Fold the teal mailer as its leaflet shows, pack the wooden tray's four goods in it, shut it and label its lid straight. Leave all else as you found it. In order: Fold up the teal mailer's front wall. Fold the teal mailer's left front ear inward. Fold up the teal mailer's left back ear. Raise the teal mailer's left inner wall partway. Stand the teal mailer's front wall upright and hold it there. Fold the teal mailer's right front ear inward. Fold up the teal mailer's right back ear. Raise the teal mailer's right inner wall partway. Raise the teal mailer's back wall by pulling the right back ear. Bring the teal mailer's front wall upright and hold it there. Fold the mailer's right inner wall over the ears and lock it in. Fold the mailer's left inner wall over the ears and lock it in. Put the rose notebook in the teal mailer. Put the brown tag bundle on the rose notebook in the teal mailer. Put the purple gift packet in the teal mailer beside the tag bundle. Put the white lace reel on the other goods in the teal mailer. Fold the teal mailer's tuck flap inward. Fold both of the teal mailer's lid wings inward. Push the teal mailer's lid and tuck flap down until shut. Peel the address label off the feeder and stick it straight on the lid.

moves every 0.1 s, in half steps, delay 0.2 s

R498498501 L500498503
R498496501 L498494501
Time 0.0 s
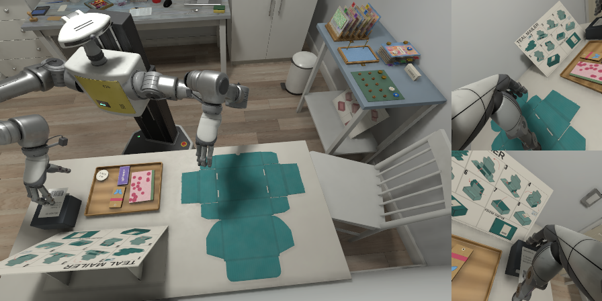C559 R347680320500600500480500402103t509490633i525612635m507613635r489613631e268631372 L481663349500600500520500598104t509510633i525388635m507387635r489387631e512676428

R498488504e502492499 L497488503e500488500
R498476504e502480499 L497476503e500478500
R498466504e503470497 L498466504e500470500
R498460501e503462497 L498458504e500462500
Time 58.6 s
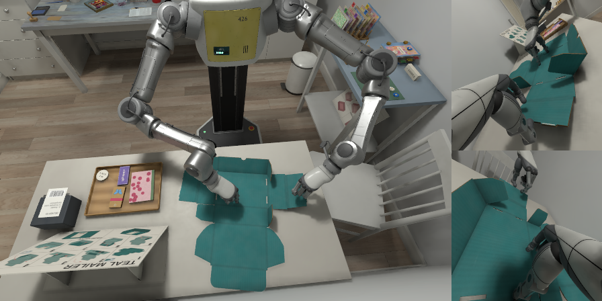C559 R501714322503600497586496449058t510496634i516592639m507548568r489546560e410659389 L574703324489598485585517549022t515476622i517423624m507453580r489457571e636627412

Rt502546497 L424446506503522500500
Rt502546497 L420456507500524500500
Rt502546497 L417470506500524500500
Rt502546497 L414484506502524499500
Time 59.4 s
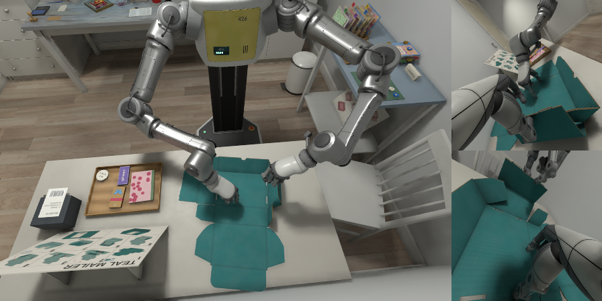C559 R501714322503600497586496449058t510496634i516593639m507548568r489546560e410659389 L542685328487599489596515522019t516473622i517423624m507453580r489457571e625616399

Rt502546497 L565494488500466503500t500501500
Rt502546497 L579500486500464503500t500501500
Rt502546497 L582510487501462502500
Rt502546497 L581520488500462500500
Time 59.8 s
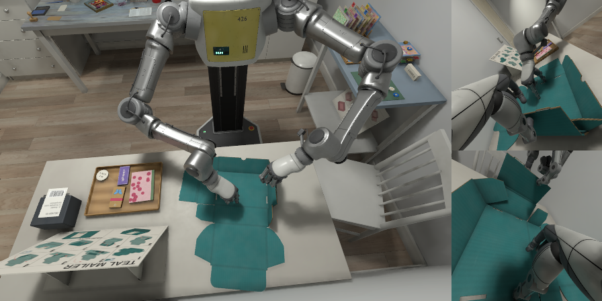C559 R501714322503600497586496449058t510496634i516593639m507548568r489546560e410659389 L544684327488598487592516536021t516475622i517423624m507453580r489457571e627612401

Rt502546497 L578530488500462500500
Rt502546497 L575536487500462500500
Rt502546497 L565532488500464500500t500501501
Rt502546497 L554516489500464500500i500499500
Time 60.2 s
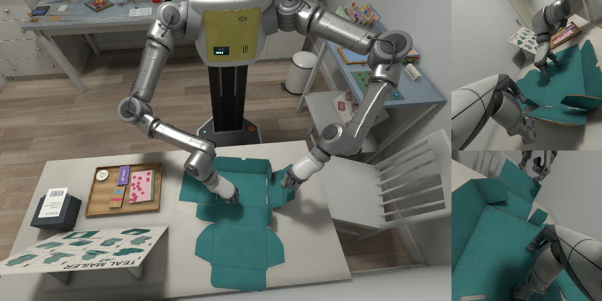C559 R501714322503600497586496449058t510496634i516593639m507548568r489546560e410659389 L561687325491598484578517560021t515475622i517423624m507453580r489457571e634609408

Rt502546497 L529480497502472499500t499504500i499496500
Rt502546497 L499442508504486499500t498507502i499493502
Rt502547497 L465444526506494498500t498510505i500490505
Rt502546497 L436476545507496496500t497511509i500491508
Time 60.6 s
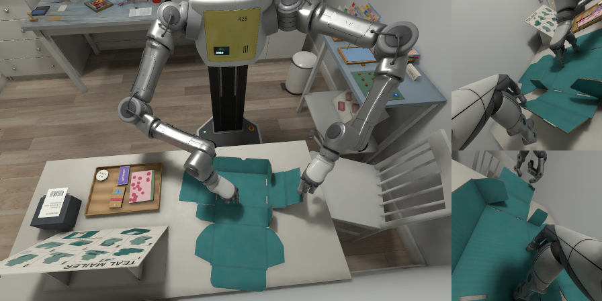C559 R501714322503600497586496449058t510496634i516592639m507548568r489546560e410659389 L573690323495598483561517578024t515477622i517421624m507453580r489457571e635601409

Rt502546497 L422500557507496496500t497511508i500494508
Rt502546497 L422508559509496498500t499506505i500495506e425428463
Rt502546497 L425512560509496498500i500497502e436454470
Rt502546497 L428516560507496496500t500501500e442470470
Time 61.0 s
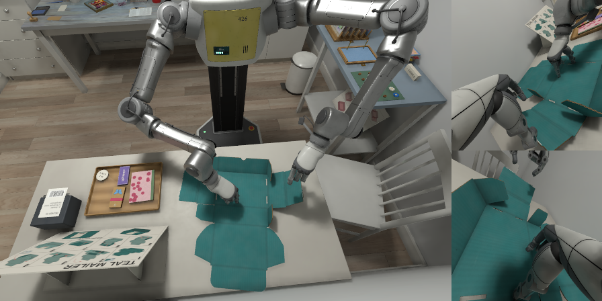C559 R501714322503600497586496450058t510496634i516593639m507548568r489546560e410659389 L561682333496599486557513581043t512490631i516409632m507453580r489457571e624579404

Rt502546497 L428516560506496498500t500499500e449484472
Rt502546497 L425518560507494499500e456498472
Rt502546497 L431532554507494499500e466526468
Rt502546497 L439550548506496498500e479556465
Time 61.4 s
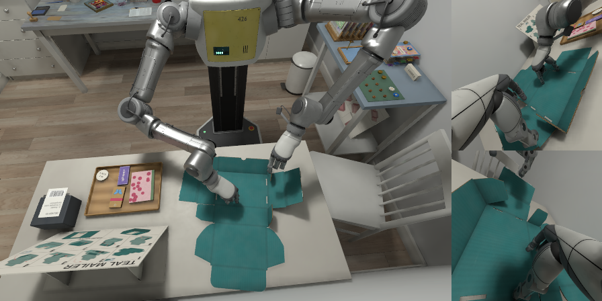C559 R501714322503600497586496449058t510496634i516592639m507548568r489546560e410659389 L545684347498600491555508583046t512492633i516406634m507453580r489457571e611571398

Rt502546497 L460572530506496498500e503590469
Rt502546497 L484588508507496499500e521614478
Rt502546497 L500570497t500501500e524590491
Rt502546497 L505534496e512542498
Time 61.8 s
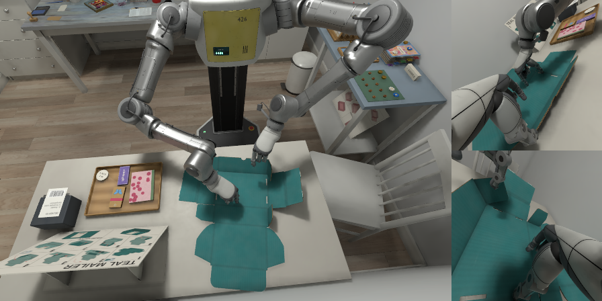C559 R501714322503600497586496449058t510497634i516593639m507548568r489546560e410660389 L533694357500600496551503586045t512491633i516406634m507453580r489457571e606582391

Rt502546497 Le507514502
Rt502546497
Rt502546497
Rt502546497
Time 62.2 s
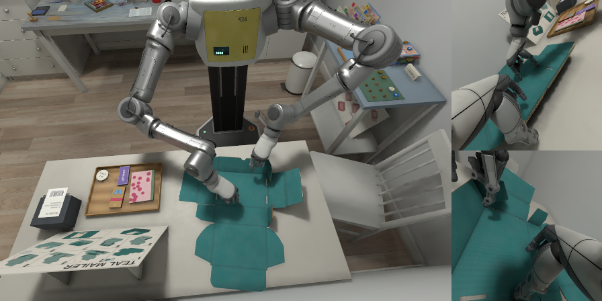C559 R501714322503600497586496449058t510496634i516593639m507548568r489546560e410659389 L533703358500600498551502586046t512492633i516406634m507453580r489457571e609594390

Rt502546497
Rt502546497 L500506497
Rt502546497 L502522496e508530501
Rt502546497 L502532490e511544501
Rt502546497 L504528473e504536499
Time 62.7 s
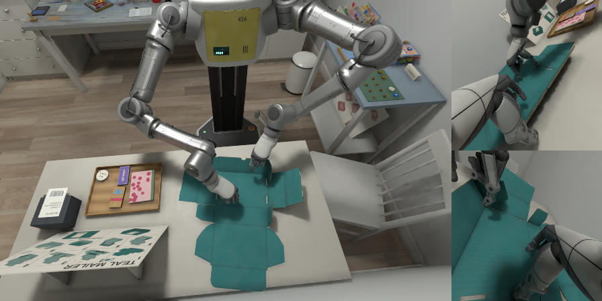C559 R501714322503600497586496449058t510496634i516593639m507548568r489546560e410659389 L532704357500600498551502586046t512492633i516406634m507453580r489457571e610594390

Rt502546497 L501516460502500499500
Rt502546497 L498498457507500496500
Rt502546497 L495486460511500494500
Rt502546497 L497484461514500491500e456454484
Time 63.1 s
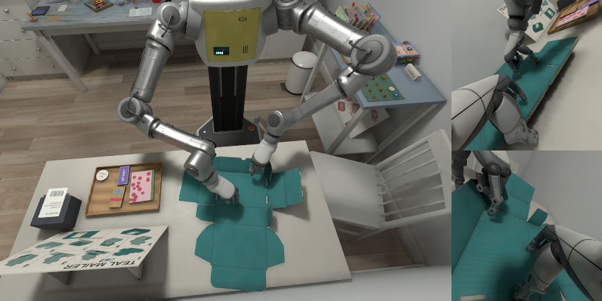C559 R501714322503600497586496449058t510496634i516592639m507548568r489546560e410659389 L533709353501600498551501586046t512492633i516406634m507453580r489457571e610601389

Rt502546497 L498494460516498492500t500499500e446460482
Rt502546497 L498506463518498490500e439468480
Rt502546497 L499518470517500489500e442484480
Rt502546497 L499532483t500498500e473520486
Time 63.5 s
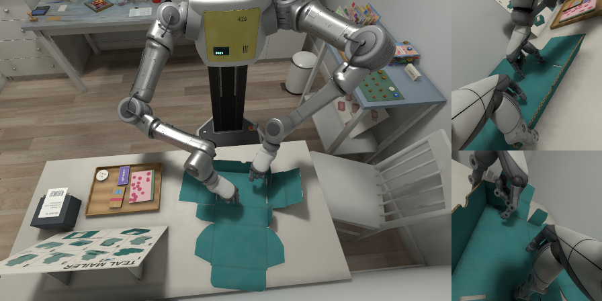C559 R501714322503600497586496449058t510496634i516593639m507548568r489546560e410659389 L532706346506599508550490586047t512493633i516406634m507453580r489457571e601592386

Rt502546497 L502540493503500497500e502544493
Rt502546497 L504534499
Rt502546497 L504524499
Rt502546497 L506530501
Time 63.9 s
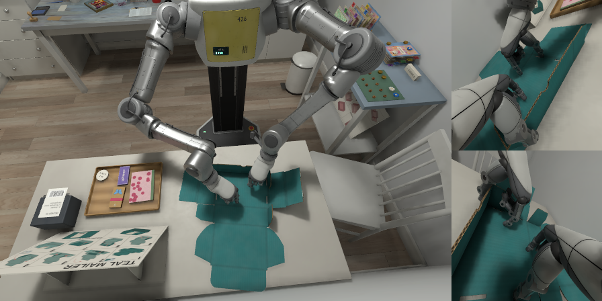C559 R501714322503600497586496449058t510496634i516593639m507548568r489546560e410659389 L532711342511598516549480585047t512492633i516406634m507453580r489457571e594594383

Rt502546497 L506534501i500498501
Rt502546497
Rt502546497 L508532504i501495502
Rt502546497 Lt501497501i501494502
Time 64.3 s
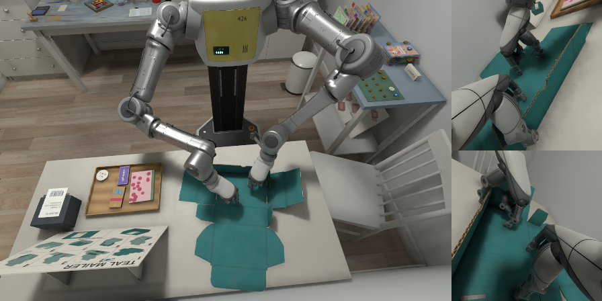C559 R501714322502600497586496450057t510497634i516593639m507548568r489546560e410659389 L531712342509599513550484585045t512493633i516410633m507453580r489457571e597598383

Rt502546497 L508532504i501493502
Rt502546497 Li501492501
Rt502545497 Li501491501
R500538500t502545496
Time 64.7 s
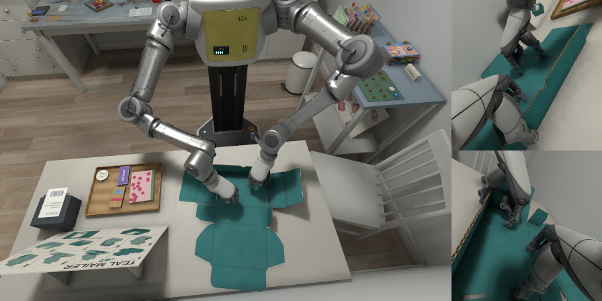C559 R501714322502600497586496450056t510498634i516593639m507548568r489546560e410659389 L531712342509599512550485586045t512492633i516410634m507453580r489457571e598599384

R498524504503500503500t502544497 Li501490501
R498498507498500501500t502544496 Li501489501
R502458506t502542496 Lt501497499i501488500
R509418505t502539495i502486497 Li501486500
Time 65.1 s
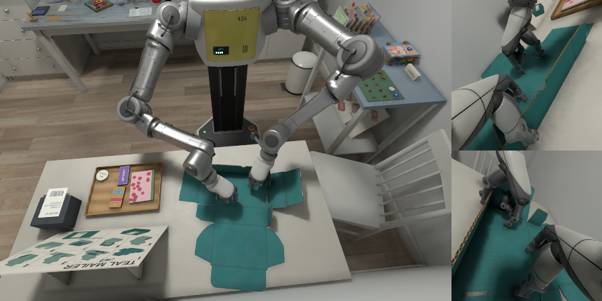C559 R500713322503600496587496450049t510501635i517585639m507548568r489546560e409659390 L531712342509599512550486586044t512492634i516411635m507453580r489457571e598599384

R501400514500504500500t500520493i501494495 Lt501494500i501484500
R487416534497506497500t494467501i497543499m500500503r500499503 Li500483500
R481450534496506495500t495468500i497544501m500499512r500497511 Lt501495500i500483499
R488486517t496474498i498531500 Li500482499
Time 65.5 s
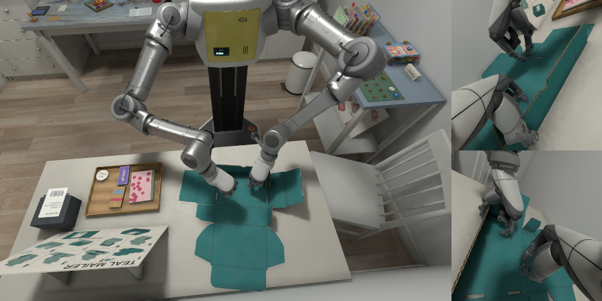C559 R500699324503600495586495449000t518543631i519559635m507548568r489546560e404654388 L531712341508599512549486586045t512493633i517411635m507453580r489457571e599599384

R497502503t500495495i500502499 Li500481499
R502504499t501502495i500492498 Li500481499
Rt501503496i500491495r500500501 Li500480499
R500500497i500490491 L502502499500500500500i500479498
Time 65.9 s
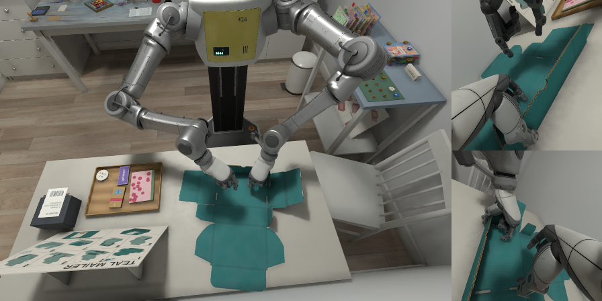C559 R497693329505600493584492447044t513513629i516599636m507547579r489543570e399653391 L531712341508599512549486586044t512492633i517411634m507453580r489457571e599599384

R500500497i500496495 Li500478498
Rt500502500i500497498 L499504498i500491498
Rt501515498i501486499m500500498r500500498 Li500508501
Rt502526494i503473494m500500496r500500497 Lt501494501i499513502
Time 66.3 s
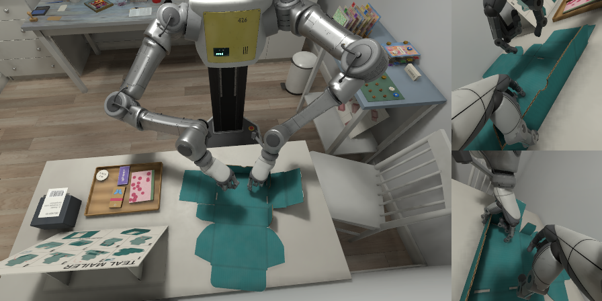C559 R497693328505600493585493447035t514516626i517586628m507547580r489543571e399653391 L531712341507599511549488586055t511494633i516392633m507453580r489457571e601600385

R493498514499502498500t502523494r500500497 L498508501506502498500t501488500i500517503m500500499r500500499
R485490536496506495500t498488502i499511500m500500502r500500502 L504524505513502494500t501478498i501525502m500500497r500500497
R473488561494510492500t498485501i498515500m500500502 L506534508516502492500t502471497i502531501m500500496r500500497
R463496580491512489500t497483500i497516499m500500502 L506536508t502472497i503530501r500500497e455498483
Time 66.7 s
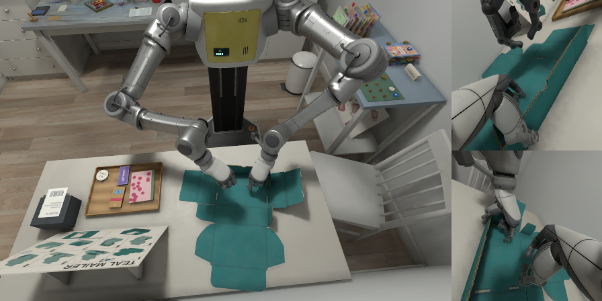C559 R497692329505600493584492447001t518538621i519563624m507547576r489543569e398653392 L531712341507599512550486586053t511494633i515397634m507453580r489457571e600599385

R459510586491512489500t499491501i499509501m500500502 L506536508515500490500t502472497i504532501m500500497r500500497e459498485
R461524584491510492500 Lt502469496i504535500m500500497r500500497e452492483
R469546567493508495500t499496502 L506536508t503467495i504537499m500500497r500500497
R485576536 Lt503465494i504539498m500500497r500499497
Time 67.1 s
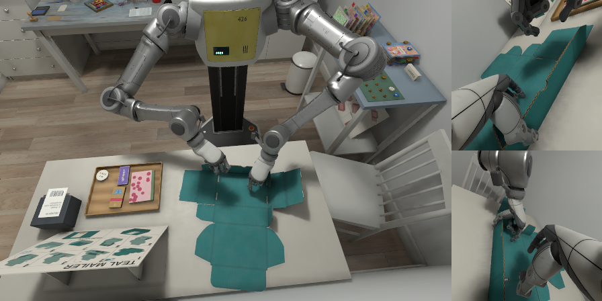C559 R490691346511598486579483441028t515520623i516582625m507547579r489543571e387660406 L531712341508599512550486585051t512492633i515397634m507453576r489457567e600600385

R492582499t500501499i500499499 Lt503464494i504537497m500500497r500499497
R485552466t500505498i500495499m500500499r500500499 Lt502468495i503529498m500500497r500499497
R484520446t501512498i501488498m500500497r500500497 Lt501474497i502516500m500500497r500499498
R495506437t502520496i503480495m500500496 Lt501482498i501495502m500499498r500499498
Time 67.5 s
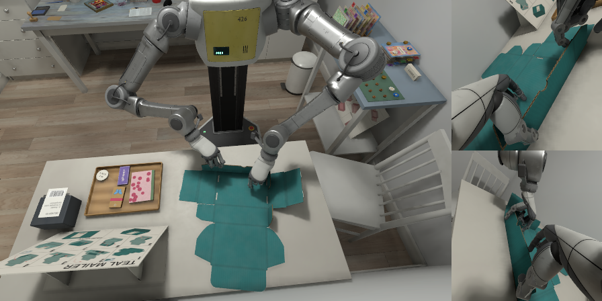C559 R486704354513598482576479439034t514516625i516586626m507547580r489543572e384670419 L531712341508599512549486586042t512491633i515412635m507453572r489456563e600600385

R511502441t499495501i500502498m500500501r500500501 Lt501487499i500486503m500499498r500499499
R528502449i499506500 Lt500490500i499483503m500499499r500498499
R541502458500500500500t499495500i499507501 Lt500493500i499481503m500499499
R551502471t501503498m500500501 Lt500494500i499479503m500499500
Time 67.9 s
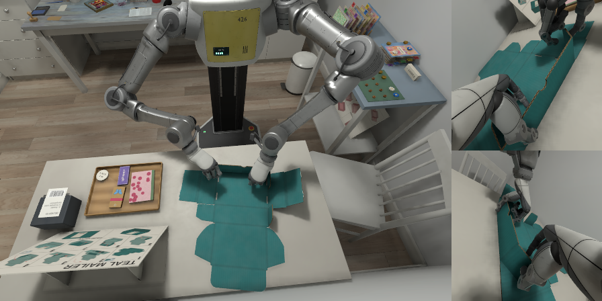C559 R484706342513598482576479439014t516529623i518571623m507547577r489543569e386668414 L531713342510598515549482585033t512490633i517429633m507452568r489454560e597598383

R556502483t501507498 Lt500495500i499477503m500500501r500501502
R557500497t501506498 Lt500496500m500501503
R553498508t501506498 Lt500497500i499476502m500501504r500502503
R547500516t501505498 Lt500497500m500501504r500501503
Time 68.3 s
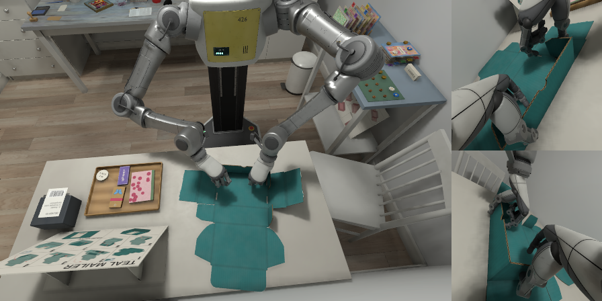C559 R494707336513598483576479439026t515520623i517578624m507547580r489543571e395670407 L531713342510598516549481585034t512491633i517429633m507451568r489453560e597598383

R537502519 Lt500497500i499475502r500501503
R526502522 Lt500498500i499475503m500500502r500501503
R519502520t500501501 Lt500499500m500500503
R514502517 Li499474503r500500502
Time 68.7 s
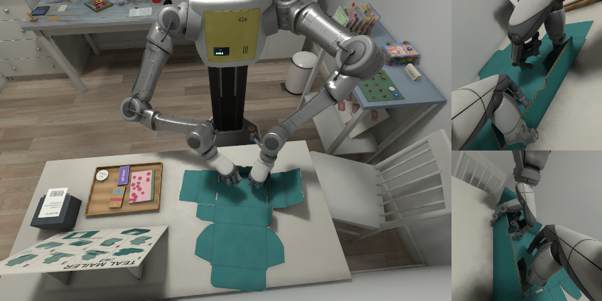C559 R504707338513598482576479439021t516525621i517578624m507547580r489543571e402674405 L531713342510598516549481585034t512491633i517428633m507453573r489455564e596597383

R510502512t500500501 Lm500500503r500500502
Lt500499500r500500502
R499502498t500500501 Lm500500502
R487502485 Lr500500501
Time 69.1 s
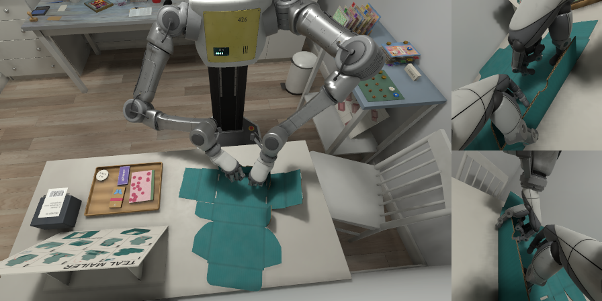C559 R506707341513598483577479439021t516525622i517578624m507547580r489543571e404676406 L532713342510598516550481585035t512491633i518428633m507453576r489456567e597597383

R476502474t500499500 Li498473503r500500501
R462500469 Lm500500501
R454500476
R450500484t500499500 Lr500501501
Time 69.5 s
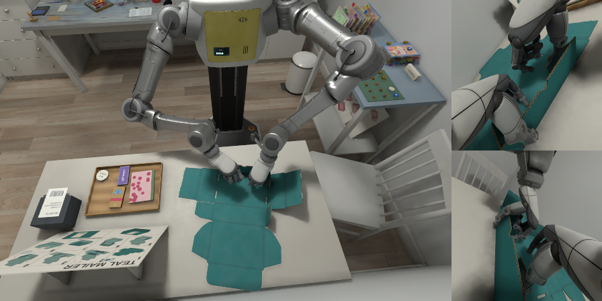C559 R504707339513598483577479439021t516525622i517578624m507547580r489543571e402674405 L532713342510598516550481585035t512492633i518428633m507453577r489456569e596597383

R451502494
R454502504
R457500489
R464496450501500502500
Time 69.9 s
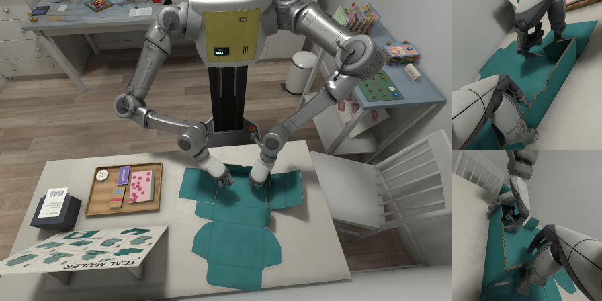C559 R494707336513598482576479439022t515524622i517578624m507547580r489543571e395670407 L532713342510598516550481584035t512492633i518428633m507453578r489457570e596597383

R464496418503500503500 Lm500500501
R460500408503500503500
R454510413503500503500
R445518418
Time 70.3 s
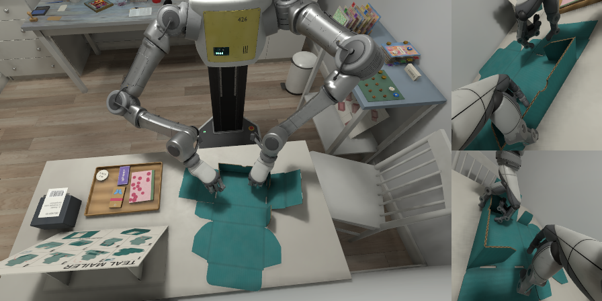C559 R485706327512598483577480439022t515524622i517578624m507547580r489543571e391664405 L531713342510598516550481584035t512492633i518428633m507453578r489457570e596597383

R441524422503502503500
R440526425
R452520439
R476510468500500503500
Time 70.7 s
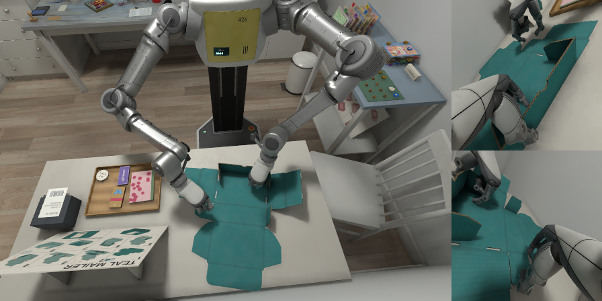C559 R474710309510598485577483438022t515524622i517578624m507547580r489543571e392655397 L531713342510598516550481585035t512492633i518428633m507453579r489457570e596597383

hold
R500502500
hold
R503508503500502500500
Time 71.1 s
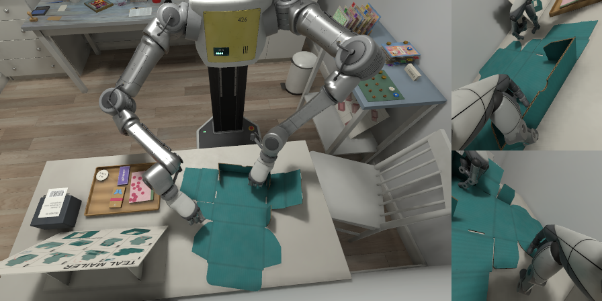C559 R467712301509599486577484438022t515524622i517578624m507547580r489543571e394652394 L531713342510598516550481585035t512492633i518428633m507453579r489457570e596597383

R508522509500508500500
R509528511500508500500
R509522505
R513512500
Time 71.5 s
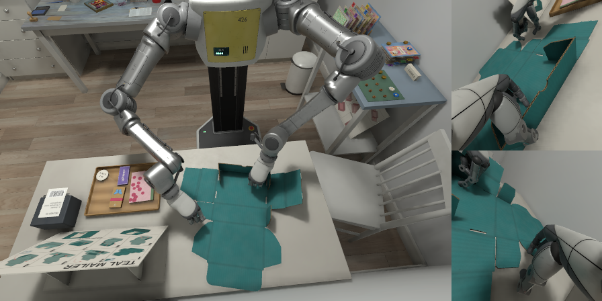C559 R468714302508599485575484436022t515524622i517578624m507547580r489543571e394654395 L531713342510598516550481585035t512492633i518428633m507453579r489457570e596597383

R519506498e512502493
R519506498e512502493
R512506498e509502495
R507506499t500501501
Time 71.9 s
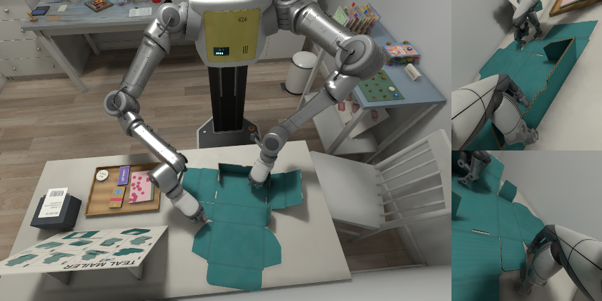C559 R470716303508599485574484435022t515524622i517578624m507547580r489543571e396657395 L531713342510598516550481585035t512492633i518428633m507453579r489457570e596597383

R506502501t500502501
R504500502
R503498500t501503501
R497498500t501504500
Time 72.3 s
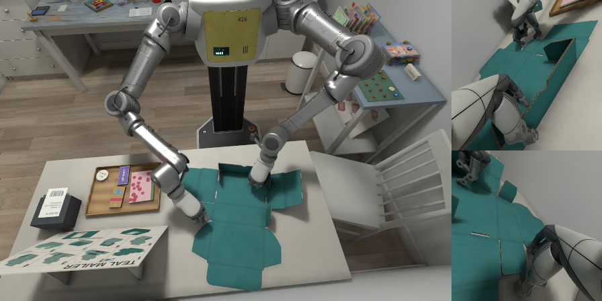C559 R471716303508599485574484435024t515522622i517578624m507547580r489543571e397656395 L531713342510598516550481585035t512492633i518429633m507453579r489457570e596597383

R487498503
R483502501t501504499
R490510500t500501500
R504512499t500499500
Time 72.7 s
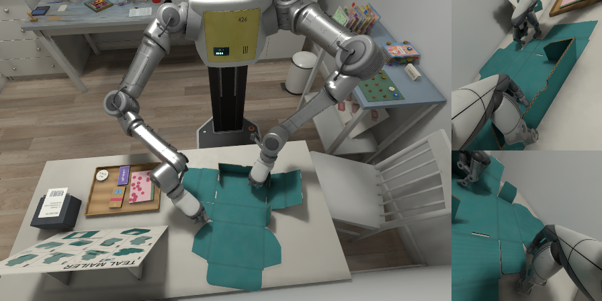C559 R470716303508599485575484435022t515524623i517578624m507547580r489543571e395656395 L531713342510598516550481585035t512492633i518428633m507453579r489457570e596597383

R516508497t500498500
R520506496
R513502497
R507500499
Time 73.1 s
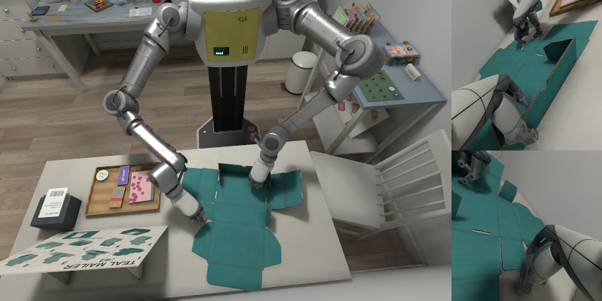C559 R470716303508599485574484435021t515525622i517578624m507547580r489543571e396656395 L531713342510598516550481585035t512492633i518428633m507453579r489457570e596597383

R506498501
R506492501
R506486501
R507480499t501503500
